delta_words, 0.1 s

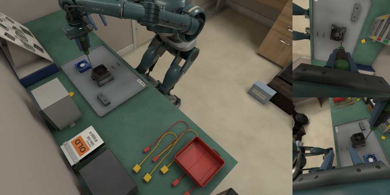R -242 548 844, 45 71 -54, -77 -1 -64, 47. L -295 553 684, -1 100 0, -77 -1 -64, 29. Base. Camera 778, -1 82 58, 100 1 0

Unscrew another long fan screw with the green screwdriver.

R right 0 tipaway 0 L right 1 up 3 cw 24 close 29 B500500500
